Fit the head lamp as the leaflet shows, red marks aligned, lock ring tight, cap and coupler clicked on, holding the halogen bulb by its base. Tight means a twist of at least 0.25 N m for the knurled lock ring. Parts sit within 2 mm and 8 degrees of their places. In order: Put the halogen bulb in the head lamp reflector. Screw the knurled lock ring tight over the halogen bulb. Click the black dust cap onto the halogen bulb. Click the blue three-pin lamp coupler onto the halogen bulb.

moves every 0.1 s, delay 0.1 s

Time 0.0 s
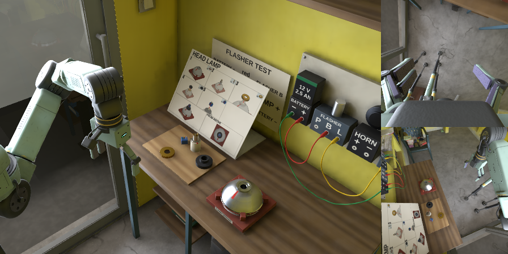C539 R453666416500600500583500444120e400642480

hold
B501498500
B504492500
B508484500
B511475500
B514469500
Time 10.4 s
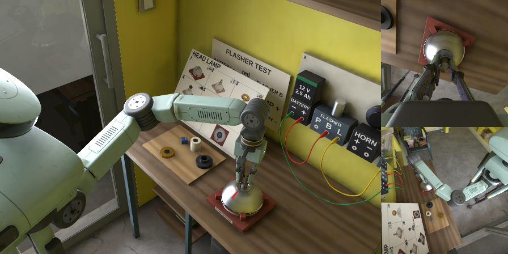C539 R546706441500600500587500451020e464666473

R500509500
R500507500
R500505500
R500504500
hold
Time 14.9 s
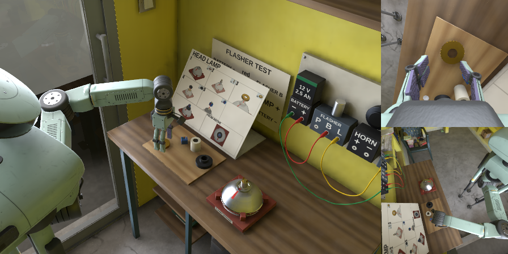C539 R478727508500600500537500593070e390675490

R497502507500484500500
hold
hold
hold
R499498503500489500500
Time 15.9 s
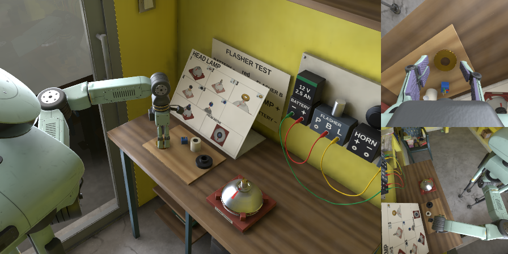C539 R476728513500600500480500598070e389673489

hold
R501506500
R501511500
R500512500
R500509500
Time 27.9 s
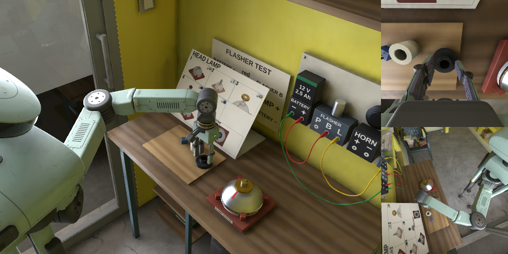C539 R517728488500600500566500425049e426676492

hold
R500500500500500500460
R500500500500500500460
R500500500500500500460
R500500500500500500460
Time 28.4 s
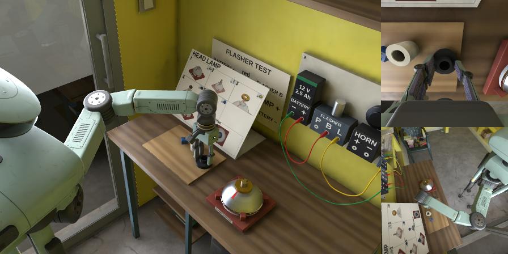C539 R517729488500600500566500425045e426676492

R500500500500500500463
hold
hold
hold
hold
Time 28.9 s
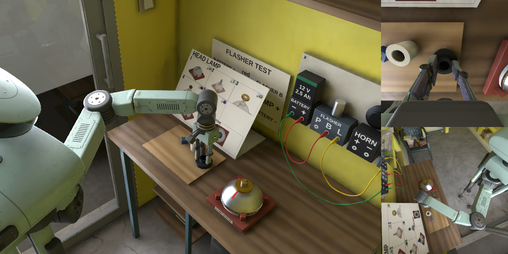C539 R517729488500600500566500425032e426676492

hold
R500499500
R500496500
R500488500
R500479499500499500500
R501466499500498500500
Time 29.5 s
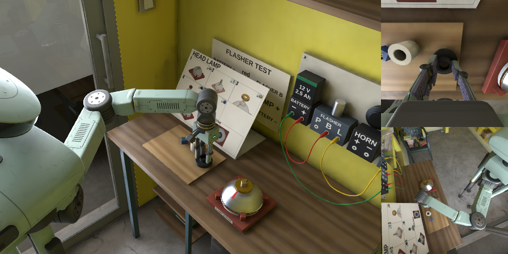C539 R517727488500600500566500425032e426675492

R503457496500496500500
R509455486500493501500
R516459475500490501500
R523466466500489500500
R526474461500489500500
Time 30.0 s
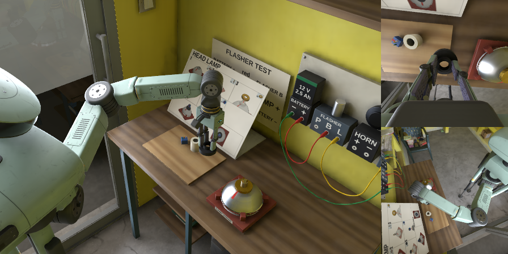C539 R520706482500600500573500432032e432664488

R528480458500488500500
R528485457500488500500
R529490455500489499500
R529493455500490499500
R529498455500489500500
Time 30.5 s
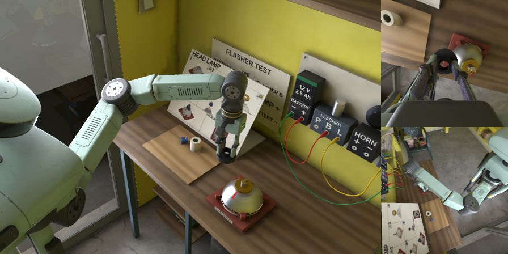C539 R535696460500600500586500449032e449657478

R526503461500489500500
R520508471500491499500
R512511482500494499500
R505508493
hold
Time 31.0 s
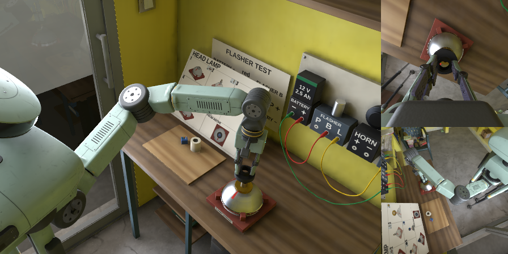C539 R546698442500600501593500464032e463656469

R500500500
hold
R500501500
R500507500
R500514500
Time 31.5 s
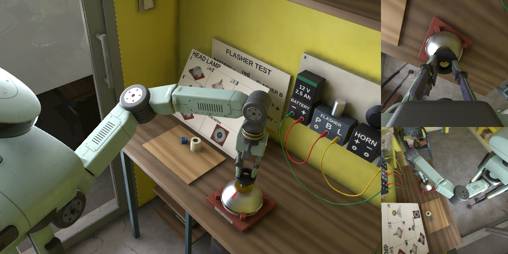C539 R547699441500600500593500464032e463656469

R500515500
R500511500
R500508500
R500506500
R500504500
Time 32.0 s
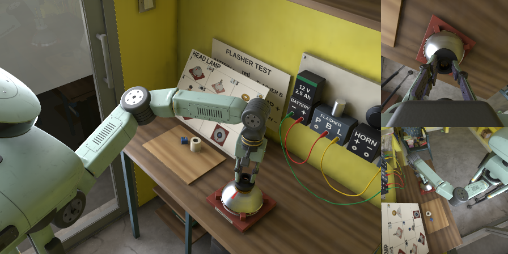C539 R547705441500600500593500464032e463659471

R500503500
R500502500
hold
hold
R500505500
R499509500
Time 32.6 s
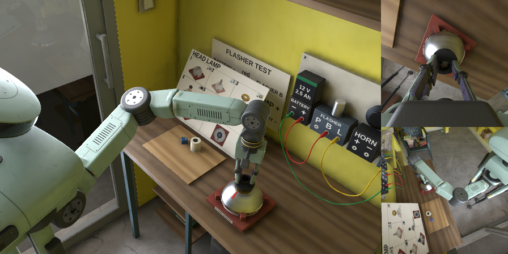C539 R547706441500600500593500464032e463660471

R499511500
R500510500
R500510500
R500511500
R500512501
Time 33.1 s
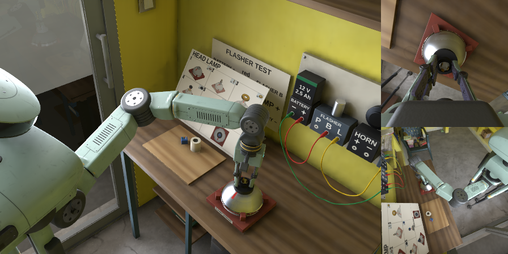C539 R546710441500600500593500464032e462661472

R500510500
R500504500
R500498500
R500497500
R500496500
hold
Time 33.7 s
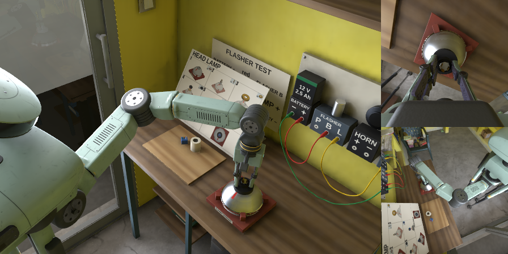C539 R546710441500600500593500464032e462661472

hold
R500496500500500500510
hold
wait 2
R500502500
R500501500
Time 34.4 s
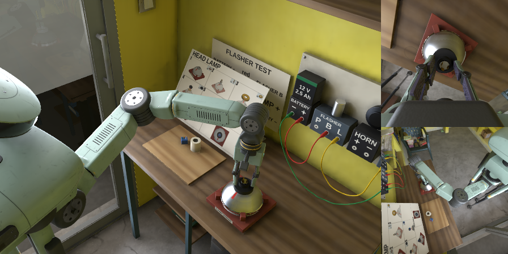C539 R546709441500600500593500464042e462661472

hold
hold
R500491500500500500497
R498482502
R490480515500498500500
R481485531500497500500
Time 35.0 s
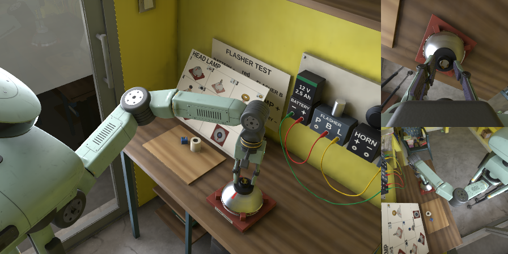C539 R546706441500600500593500464039e462659472

R473493542500495500500
R470499546500494500500
R469503547499493500500
R468505549499492501500
R469506548500491501500e465500513
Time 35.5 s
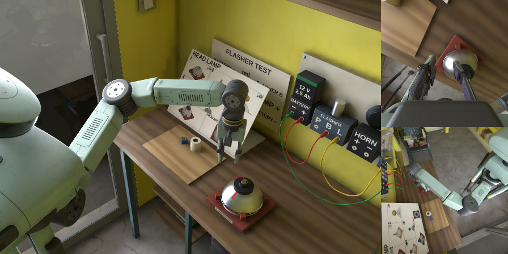C539 R533702462501600500596499473039e445658481

R469506548501491501500
R469506546500492500500
R469508548500491500500
R470510547500491501500
R470511547500492501500
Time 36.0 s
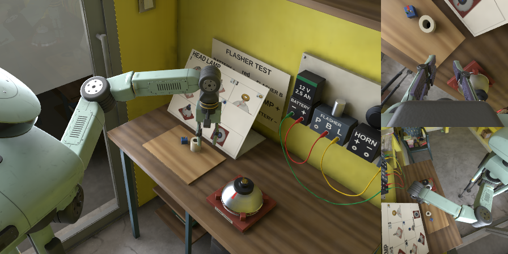C539 R516706488501600499599499489039e427660487

R470513546500492500500
R471516545501492500500
R474522541501492500500
R478527534500493500500
R487527519500494500500
